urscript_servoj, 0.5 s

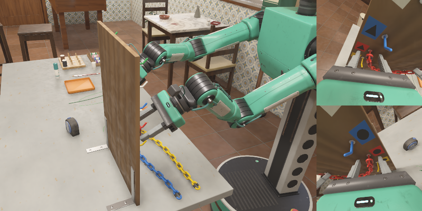R joints 73 -5 -58 54 -149 50 54, 864 146 260, 76 40 -51, 21 -90 -39, 55. L joints 51 -9 30 90 -7 -78 173, 809 384 260, 84 4 -54, 24 -92 30, 55. Torso joints 635. Base. Camera 899 1014 713, -19 -84 -51, -98 20 4
servoj([1.2701, -0.0824, -1.0100, 0.9449, -2.5993, 0.8724, 0.9475]) # right
rq_move(127) # right
servoj([0.8884, -0.1656, 0.5281, 1.5747, -0.1187, -1.3669, 3.0128]) # left
rq_move(127) # left
set_torso([0.635])
set_base([0.000, 0.000, 0.0000])

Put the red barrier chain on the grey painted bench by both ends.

servoj([1.2717, -0.0830, -1.0095, 0.9431, -2.5965, 0.8740, 0.9450]) # right
rq_move(233) # right
servoj([0.8900, -0.1657, 0.5282, 1.5737, -0.1199, -1.3681, 3.0140]) # left
rq_move(238) # left
set_base([0.000, 0.000, 0.0001])
